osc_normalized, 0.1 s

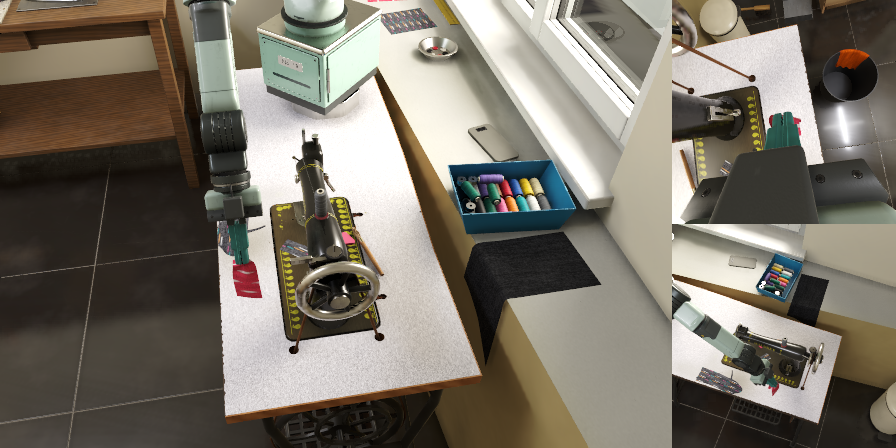R 295 -651 137, 38 -39 -84, -71 -70 0, 1. Camera 858 -1131 947, -41 57 -71, 81 58 -1

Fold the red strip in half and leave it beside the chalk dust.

[0.026, -0.024, -0.082, 0.000, 0.000, 0.000, 1.00]
